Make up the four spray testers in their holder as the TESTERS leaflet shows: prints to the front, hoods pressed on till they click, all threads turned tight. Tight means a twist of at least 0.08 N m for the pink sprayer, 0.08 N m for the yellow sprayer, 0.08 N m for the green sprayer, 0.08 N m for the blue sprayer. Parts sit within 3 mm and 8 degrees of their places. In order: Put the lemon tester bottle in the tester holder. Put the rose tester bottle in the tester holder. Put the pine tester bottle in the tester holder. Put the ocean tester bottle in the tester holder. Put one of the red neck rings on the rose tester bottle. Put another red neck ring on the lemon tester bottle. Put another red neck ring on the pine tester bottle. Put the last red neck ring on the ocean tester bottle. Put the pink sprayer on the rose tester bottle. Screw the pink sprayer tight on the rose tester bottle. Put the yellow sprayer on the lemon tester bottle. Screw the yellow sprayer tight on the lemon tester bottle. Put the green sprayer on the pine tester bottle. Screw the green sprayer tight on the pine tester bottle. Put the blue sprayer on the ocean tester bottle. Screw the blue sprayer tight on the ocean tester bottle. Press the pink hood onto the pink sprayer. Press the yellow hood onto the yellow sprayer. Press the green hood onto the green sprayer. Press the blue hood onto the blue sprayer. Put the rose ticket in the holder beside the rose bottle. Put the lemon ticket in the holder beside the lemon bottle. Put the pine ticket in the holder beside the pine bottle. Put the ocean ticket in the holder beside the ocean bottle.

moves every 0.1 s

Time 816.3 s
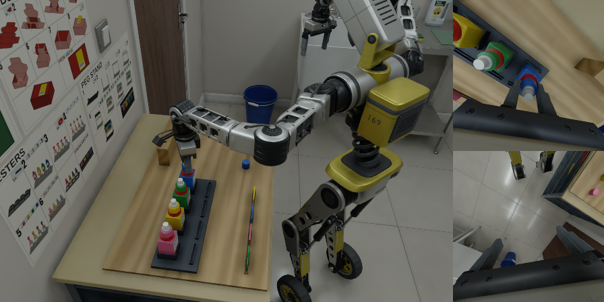C540 R592653600500600500418500443110e663597608 L470695466500600500483500598031e528635423

L500501500500555500500e500501500
L500501500500544500500
L500501500500531500510
L500501500500516500500
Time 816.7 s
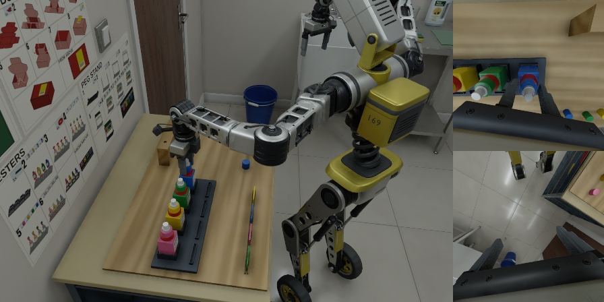C540 R592653600500600500418500443110e663598608 L470695466500600500540500592041e528635423

L500501500500505500500
L500500500
hold
hold
L499500500500486500500
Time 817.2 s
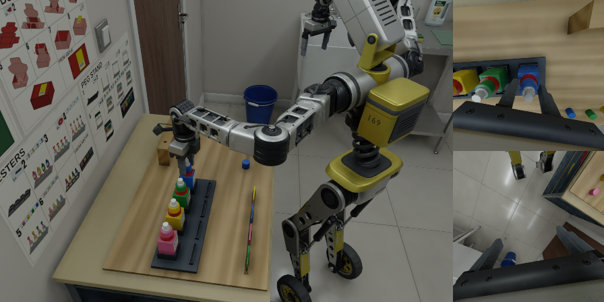C540 R592653600500600500418500443110e663598608 L470695466500600500539500592041e528635423

L500500500500471500500
L500500500500457500500e501502499
L500499500500447500500
L500500500500443500500
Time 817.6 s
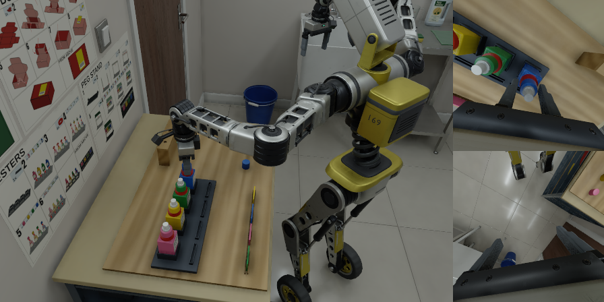C540 R592653600500600500418500443110e663597608 L470695466500600500472500596041e528635423

L500501500500442500500
L500500500500441500500e500501500
L500499501500441500500
L500500500500441500500
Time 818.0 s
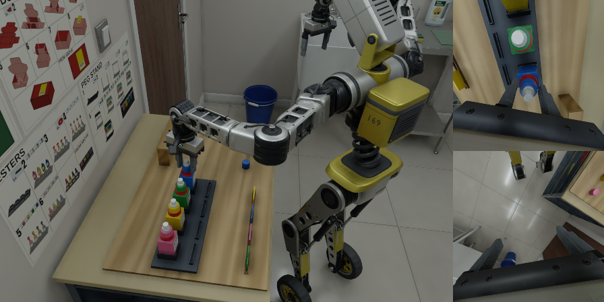C540 R592653600500600500418500443110e663598608 L470695466500600500408500539041e528635423

L500500500500442500500e500499500
L500500500500442500500
L500500500500441500500
L500500500500441500500e501501499
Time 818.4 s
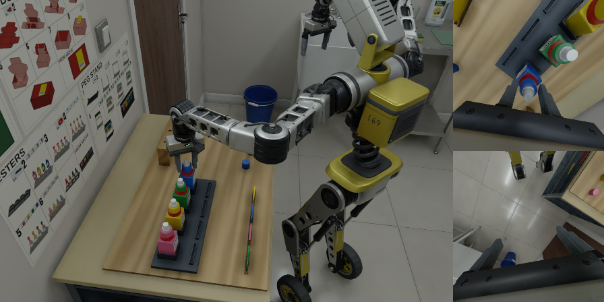C540 R592653600500600500418500443110e663598608 L470695466500600500411500454041e528634423

L499500500500441500500
L499500500500442500500
L500500500500442500500
L500500500500441500500e500500500
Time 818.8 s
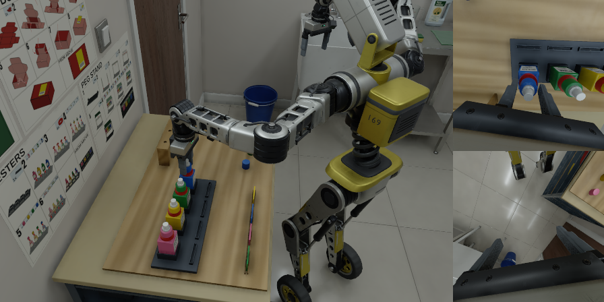C540 R592653600500600500418500443110e663597608 L470695466500600500479500402041e528633423

L500500500500441500500
L500500500500441500500
L500500500500442500500
L500500500500442500500e500501500
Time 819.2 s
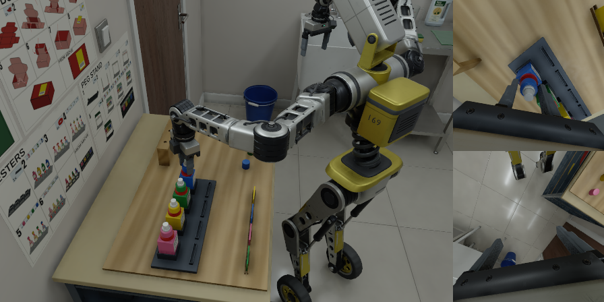C540 R592653600500600500418500443110e663597608 L470695466500600500562500421041e528633423

L500500500500441501500
L500500500500441501500
L500500500500441500500
L501500500501442500500e500500500
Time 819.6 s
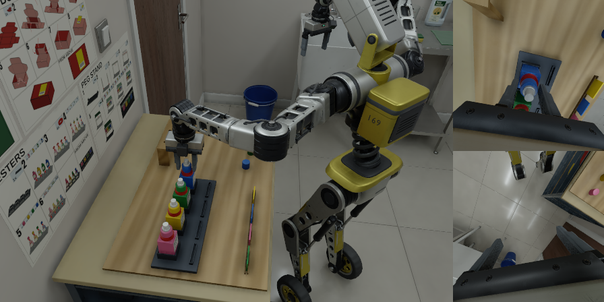C540 R592653600500600500418500443110e663598608 L470695466500600499600500498041e528632424

L500500500501444500500
L500500499500455500500
L500500500500469500485
L500500501500484500500
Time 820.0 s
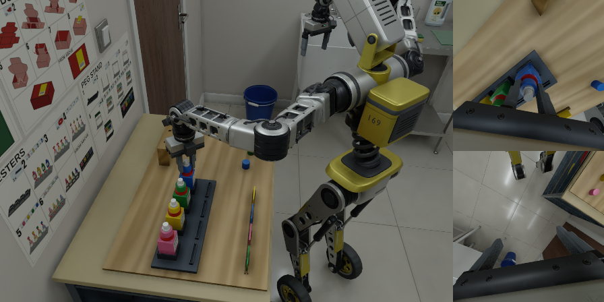C540 R592653600500600500418500443110e663598608 L470695466500600500584500554031e528632423

hold
hold
L500500499500500500493
hold
L500500500500500500504
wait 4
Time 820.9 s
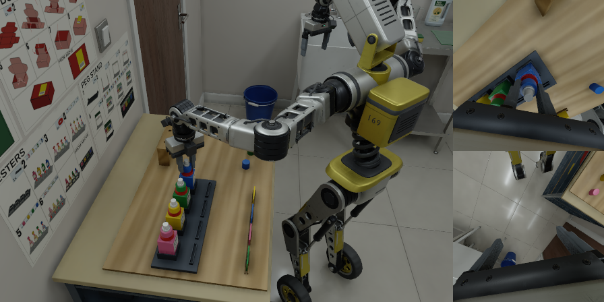C540 R592653600500600500418500443110e663598608 L470695466500600500583500556031e528632423

L500500500500514500500
L500500500500529500500e499504500
L500500500500543500500
L500500500500553500500
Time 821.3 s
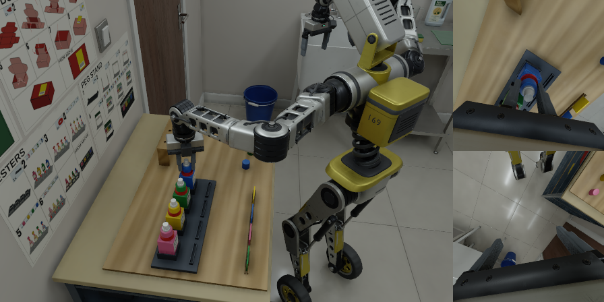C540 R592653600500600500418500443110e663597608 L470695466500600500600500510031e528633423

L500500500500557500500
L500500500500558500500e501503499
L501500500500559500500
L501500500499559500500
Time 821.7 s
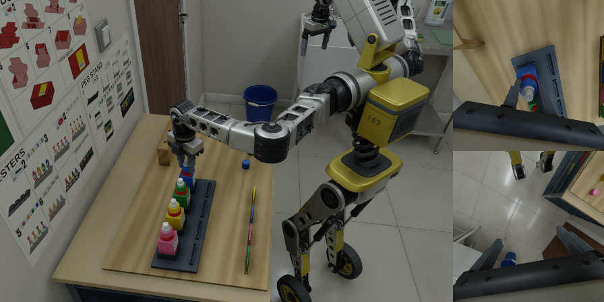C540 R591653600500600500418500443110e663598608 L470695466500600500571500430031e528633423

L501500499499559500500
L500500499500559500500e501503499
L500500500500558500500
L500500500499558500500
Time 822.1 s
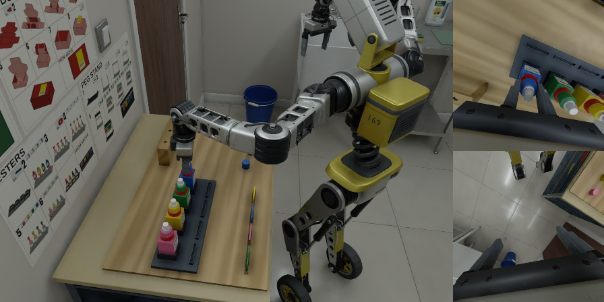C540 R592653600500600500418500443110e663598608 L471696466499600500491500400031e529634423

L500500500499559500500
L500500499499559500500e501503499
L500500499499558500500
L500500499499558500500
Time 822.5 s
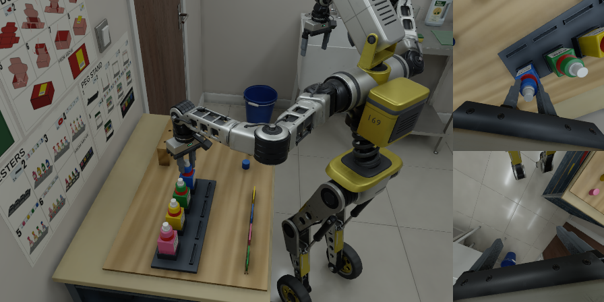C540 R592653600500600500418500443110e663598608 L471696466500600500418500443031e529634423

L500500499499559500500
L500500499500559500500e501503499
L500500499500559500500
L500501499499558500500
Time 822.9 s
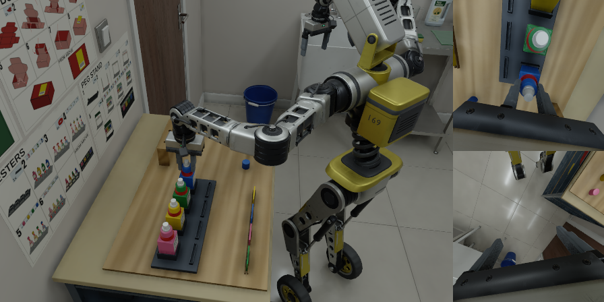C540 R592653600500600500418500443110e663597608 L471696465500600501404500528031e529635423

L500501500499558500500
L500501500499559500500e501503499
L500500499500559500500
L500500499500559500500
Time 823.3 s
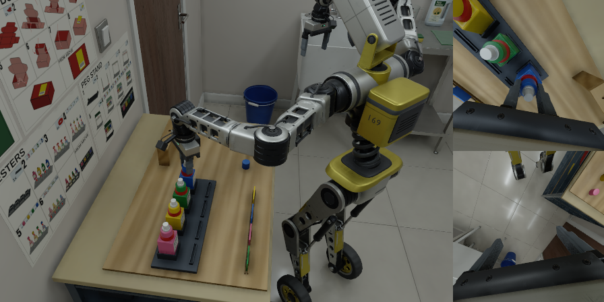C540 R592653600500600500418500443110e663598608 L470696466500600500461500592031e529635423

L500500500500558500500
L500501500499556500500e500501500
L500500500499545500500
L500500500500531500510
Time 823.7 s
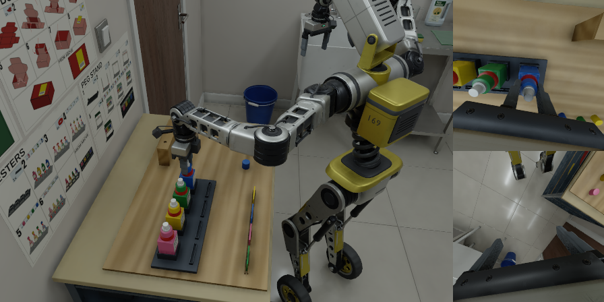C540 R592653600500600500418500443110e663598608 L470696466500600500532500595031e529635423

L500500500500516500500
hold
hold
L499500500500500500500
hold
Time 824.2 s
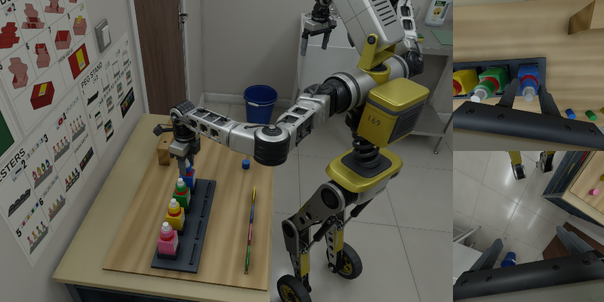C540 R592653600500600500418500443110e663598608 L470696465500600500541500591041e529635423

L500500500
hold
hold
L500500500500486500500
L500500500500471500500
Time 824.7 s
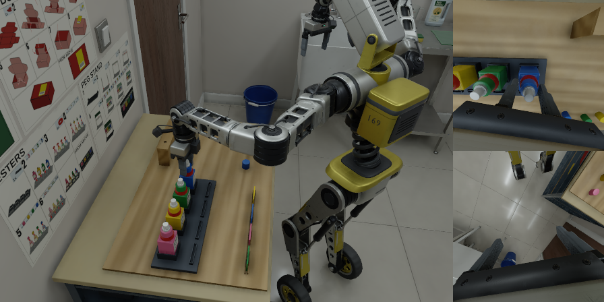C540 R592653600500600500418500443110e663598608 L470696465500600500527500596041e529635423

L500500500500458500500e501502499
L500500500500448500500
L500500500500443500500
L501500500500442500500
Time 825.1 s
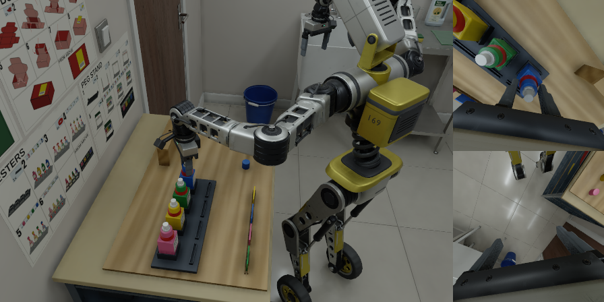C540 R592653600500600500418500443110e663598608 L470696465500600500452500588041e528635423

L501500500500443500500e500500500
L500500500500443500500
L500500500500442500500
L500500501500442500500e500500500
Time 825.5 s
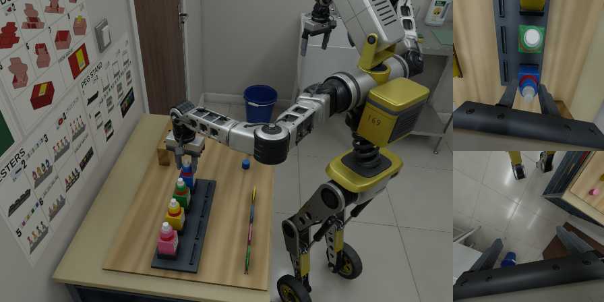C540 R592653600500600500418500443110e663598608 L471696465500600500402500520041e528634423

L500500500500442500500
L500500500500442500500
L500500500500443500500e501501499
L500500500500443500500
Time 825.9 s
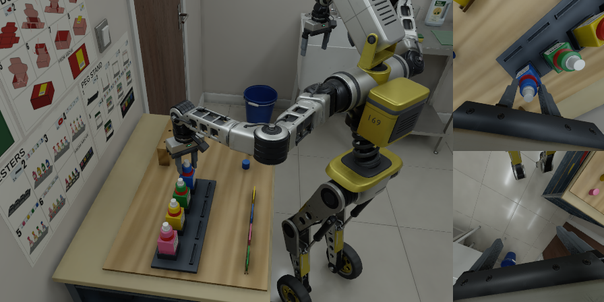C540 R592653600500600500418500443110e663598608 L471696466500600500421500439041e528634423

L500500501500442500500
L500500501500442500500
L500500501500443500500e500500500
L500500500500442500500
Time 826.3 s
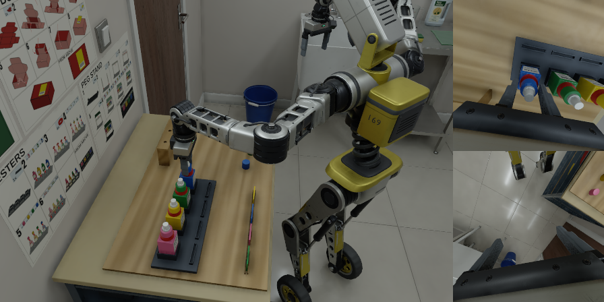C540 R592653600500600500418500443110e663597608 L471696466500600500496500400041e528634423

L499500499500442500500
L499500500500442500500
L500500500500443500500e500500500
L500500500500443501500
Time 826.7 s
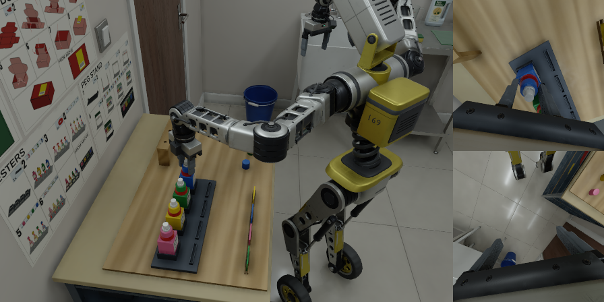C540 R592653600500600500418500443110e663598608 L470696466500600500573500432041e528633423

L500500499500442500500
L500500500500442500500e500500500
L500500500500442500500
L500500500500445500500
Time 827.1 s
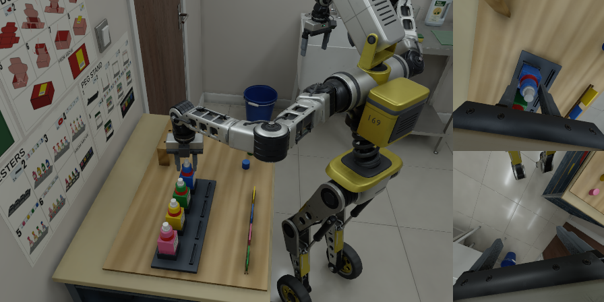C540 R592653600500600500418500443110e663598608 L470696466500600500599500512041e528633423

L500500500500456500500
L500500500500469500485e501502499
L500500499500484500500
hold
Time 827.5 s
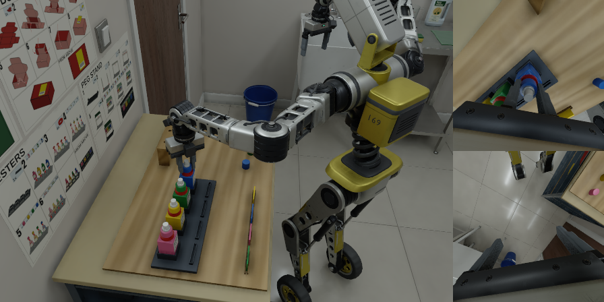C540 R592653600500600500418500443110e663597608 L470696466500600500587500549031e528633423

hold
L500500500
L500500500500500500493
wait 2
L500500500500513500500
L500500500500529500504
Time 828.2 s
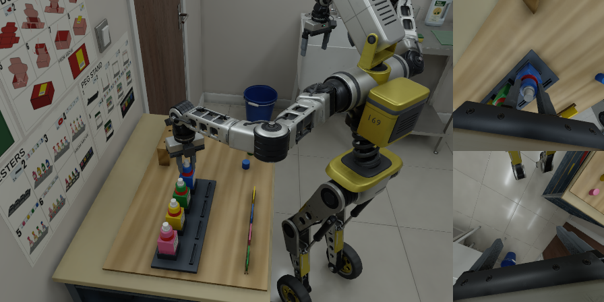C540 R592653600500600500418500443110e663598608 L470696466500600500593500536031e528633423

L500500500500542500500
L500500500500550500500
L500500500500554500500e501503499
L500500500500555500500
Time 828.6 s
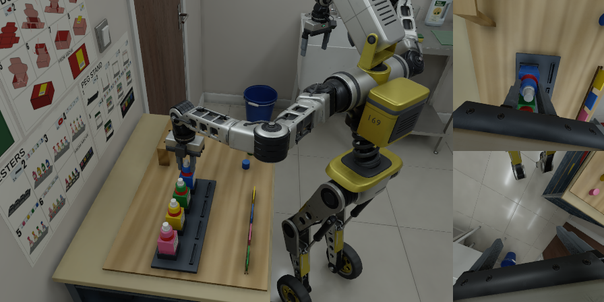C540 R592653600500600500418500443110e663598608 L470696466500600500593500463031e528633423

L500500500500556500500
L500500500500556500500
L500500500500555500500e501503499
L500500500499555500500
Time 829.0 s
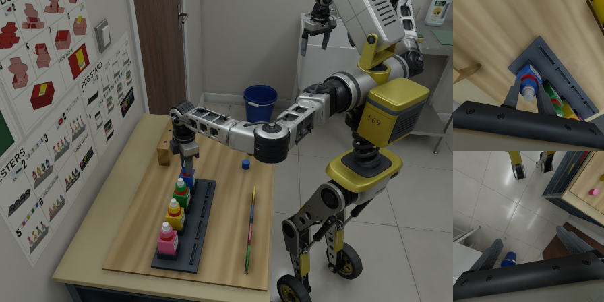C540 R592653600500600500418500443110e663598608 L470696466500600500535500406031e528633423

L500500500499555500500
L500500500500555500500
L500500499500556500500
L500500499499556500500e501503499
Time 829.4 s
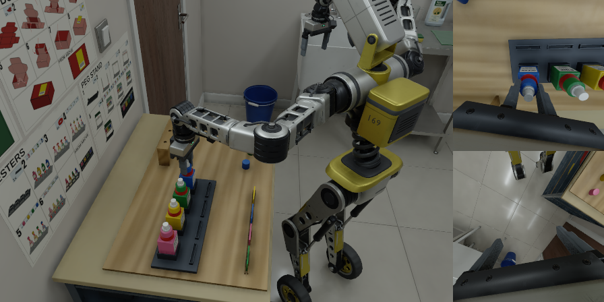C540 R592653600500600500418500443110e663598608 L470696466500600500454500411031e528633423

L501500499499555500500
L501500500499555500500
L500500499499555500500
L500500499499556500500e498503501
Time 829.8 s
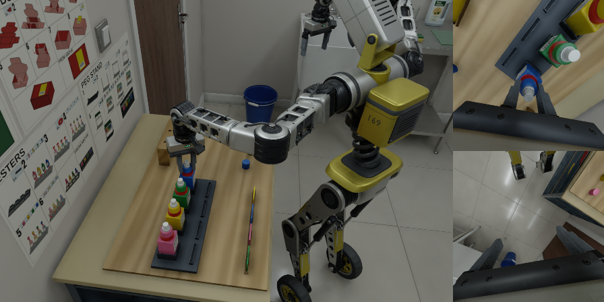C540 R592653600500600500418500443110e663598608 L471696466500600500403500474031e529634423

L500500499500556500500
L500500500500555500500
L500500500499555500500
L500500500499555500500e498502501
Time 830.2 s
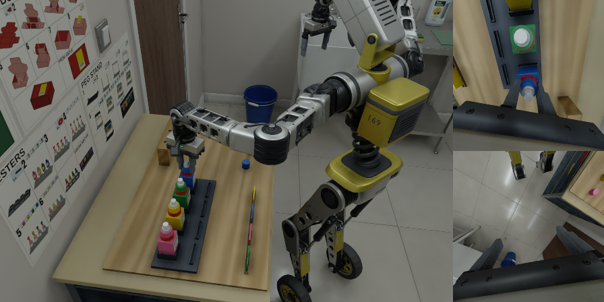C540 R592653600500600500418500443110e663598608 L471697466500600500416500554031e528634423

L500500500500555500500
L500500499500556500500
L500500499499556500500
L500500500499554500500e500502500
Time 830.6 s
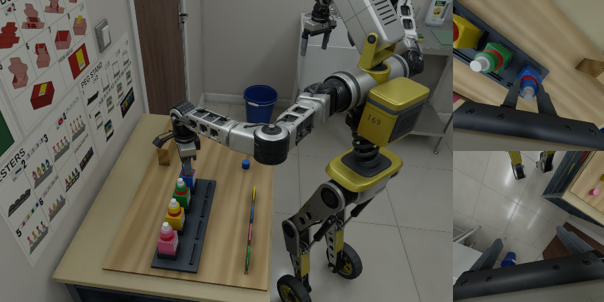C540 R592653600500600500418500443110e663597608 L470697466499600500482500598032e528634423

L500500500500544500500
L500500500500531499500
L501500499500517499492
L501500499
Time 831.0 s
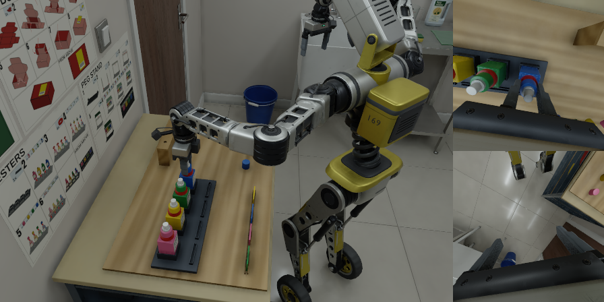C540 R591653600500600500418500443110e663598608 L470697466500600500521500598031e528635423

hold
hold
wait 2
L500500499499506500500
L500500499499511500500
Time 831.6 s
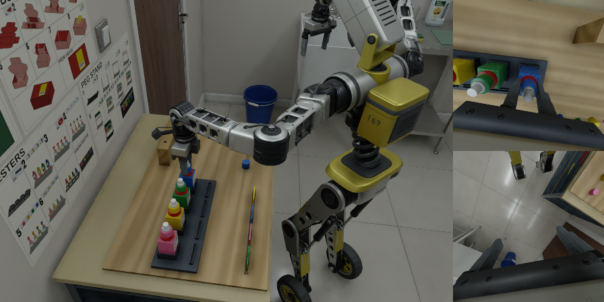C540 R592653600500600500418500443110e663598608 L470697466500600500526500597031e528635423

L501500499500509500500
hold
hold
L501500499499500500504
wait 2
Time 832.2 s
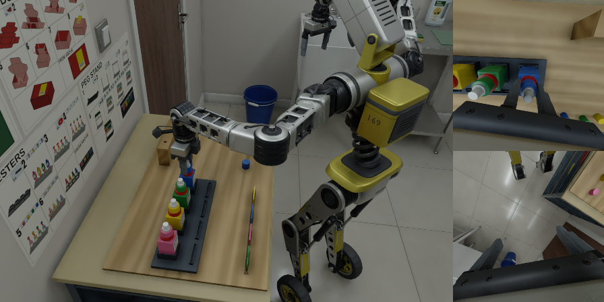C540 R591653600500600500418500443110e663598608 L470696466499600500531500595031e529635423

L500500499500506500500
L500500499500511500500
L500500500499508500500
hold
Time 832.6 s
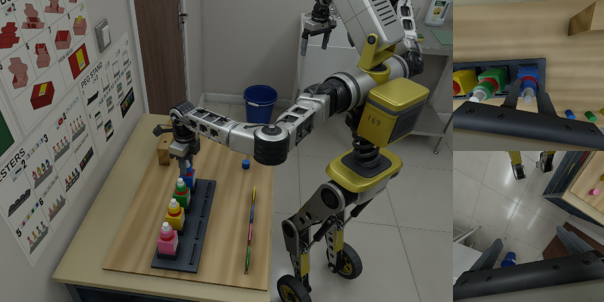C540 R592653600500600500418500443110e663598608 L470696466499600500540500592031e528635423

hold
L501500499500501499510
hold
hold
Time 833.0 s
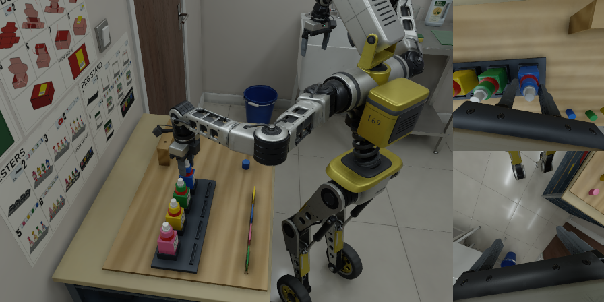C540 R592653600500600500418500443110e663598608 L470696465500600500541500591041e528635423

hold
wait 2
L500500500500486501500e501503499
L500500500500471501500
L500500500500460500500
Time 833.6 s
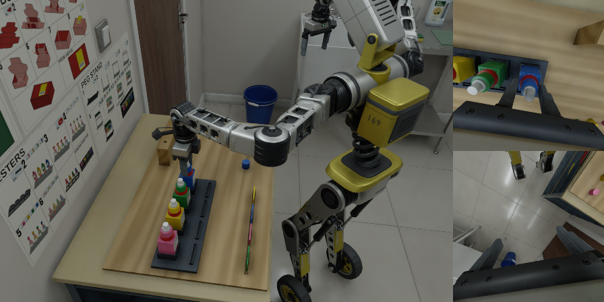C540 R592653600500600500418500443110e663598608 L470696465499600500513500599041e529635423

L500500500500452500500
L500500500500448500500
L500500500500447500500e501502499
L500500500500447500500
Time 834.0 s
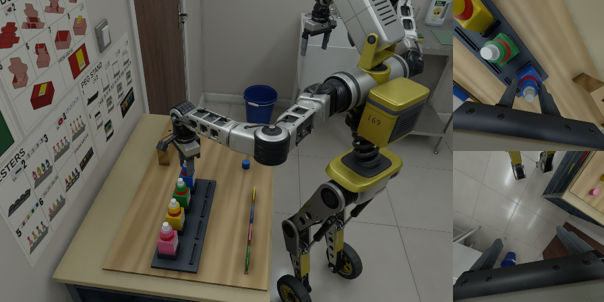C540 R592653600500600500418500443110e663598608 L470696465500600500440500580041e529635423

L500501500500447500500
L500500500500447500500
L501500500500447500500
L501500500500447500500e500501500
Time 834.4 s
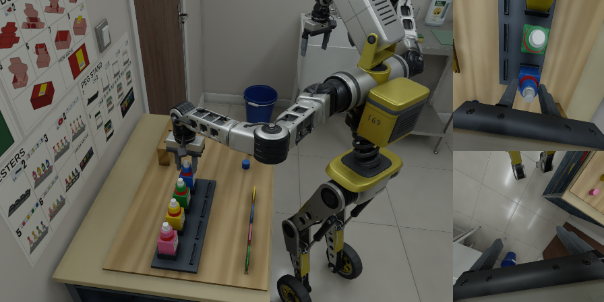C540 R592653600500600500418500443110e663598608 L471697465500600499401500513041e528634423

L500500501500447500500
L500500501500447500500
L500500500500449500500
L500500500500459500500e501502499
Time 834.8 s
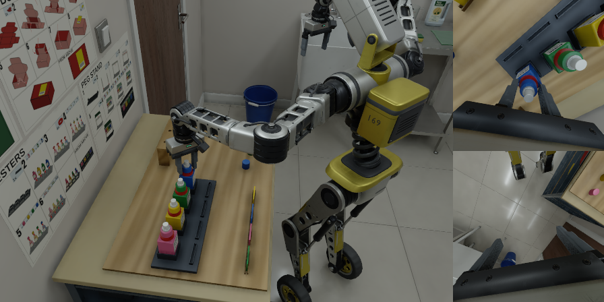C540 R592653600500600500418500443110e663598608 L471697466500600499419500441041e528634423

L500500500500471500485
L500500500500484500500
hold
hold
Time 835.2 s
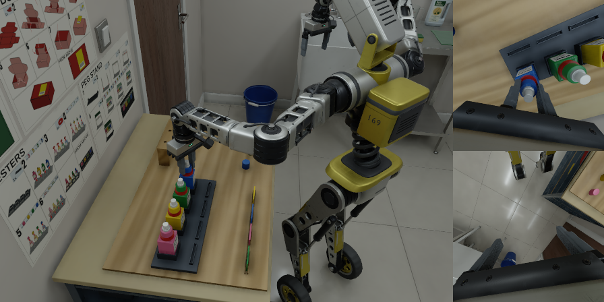C540 R592653600500600500418500443110e663598608 L471697466500600499433500426031e528634423

L500500500500500500493
L500500500500500500504
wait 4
L500500500500513500500
L500500500500529500500
L500500500500543500500
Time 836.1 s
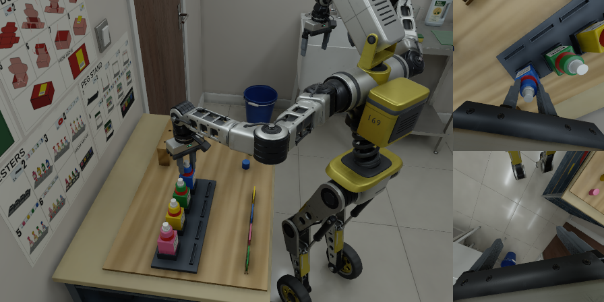C540 R592653600500600500418500443110e663598608 L471697465500600500415500447032e528634423

L500500500500554500500
L500500500500558500500e501503499
L500500500500559500500
L500500500500559500492
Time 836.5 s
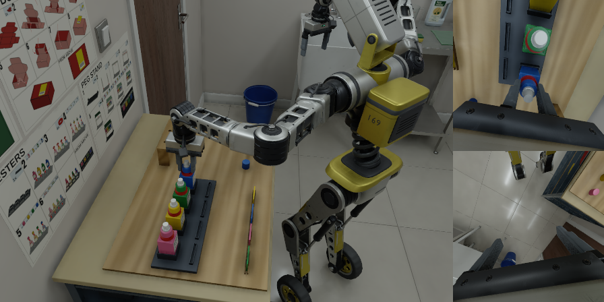C540 R591653600500600500418500443110e663598608 L470697465500600500404500529032e529635423

L500500500500559500500
L500500500500559500500e501503499
L500500500500559500500
L500500500499559500500
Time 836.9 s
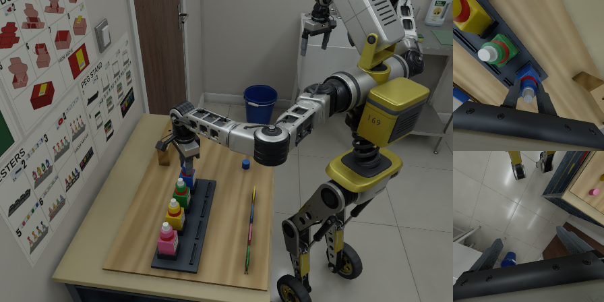C540 R591653600500600500418500443110e663598608 L470697466499600500460499592032e529635423

L500500500499557500500
L501500500500546500500
L501500500500532500500e501503499
L500500499500518500500
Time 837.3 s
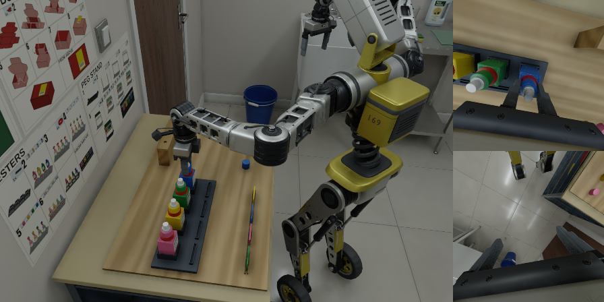C540 R592653600500600500418500443110e663598608 L470697466499600500518500598032e529635423

hold
hold
hold
L500500499499506500500
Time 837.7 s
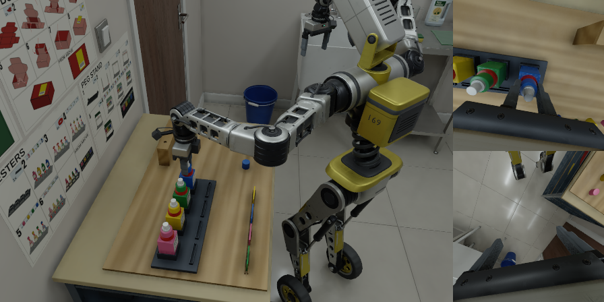C540 R592653600500600500418500443110e663597608 L470697466500600501522499598031e529635423

L500500499499511500500
L500500499500509500500
hold
hold
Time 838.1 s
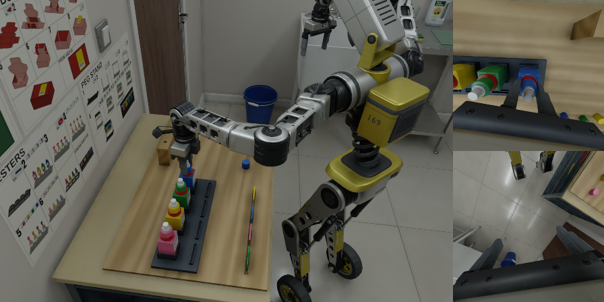C540 R592653600500600500418500443110e663597608 L470697466499600501531499595031e529635423

L500500499499506500504
L500500499499511500500
L500500499500508500500
hold
